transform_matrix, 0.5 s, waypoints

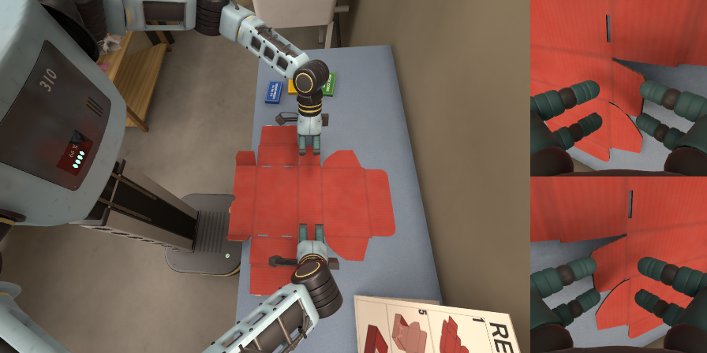R 527 -133 36, 0 41 -91, -1 91 41, 34, tips 19 -26 110, 19 24 109, -19 24 109, -19 -26 110. L 524 138 38, 1 -41 -91, 0 91 -41, 33, tips 19 25 109, 19 -24 109, -19 -24 109, -19 25 109. Base. Camera 494 -213 682, -13 38 -91, 99 6 -12
right matrix: -1.000 -0.009 0.002 0.527 -0.007 0.912 0.410 -0.133 -0.005 0.410 -0.912 0.036; gripper: 0.034; thumb: 0.019 -0.026 0.110; index: 0.019 0.024 0.109; middle: -0.019 0.024 0.109; ring: -0.019 -0.026 0.110
left matrix: -1.000 -0.003 0.010 0.524 -0.007 0.912 -0.411 0.138 -0.008 -0.411 -0.912 0.038; gripper: 0.033; thumb: 0.019 0.025 0.109; index: 0.019 -0.024 0.109; middle: -0.019 -0.024 0.109; ring: -0.019 0.025 0.109
base: 0.000 0.000 0.000

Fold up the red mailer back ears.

right matrix: -1.000 -0.008 -0.006 0.525 -0.010 0.866 0.501 -0.064 0.001 0.501 -0.866 0.051; gripper: 0.031; thumb: 0.019 -0.023 0.109; ring: -0.019 -0.022 0.108
left matrix: -1.000 -0.003 0.006 0.525 -0.005 0.866 -0.500 0.069 -0.004 -0.500 -0.866 0.052; gripper: 0.030; thumb: 0.019 0.022 0.108; ring: -0.019 0.023 0.109
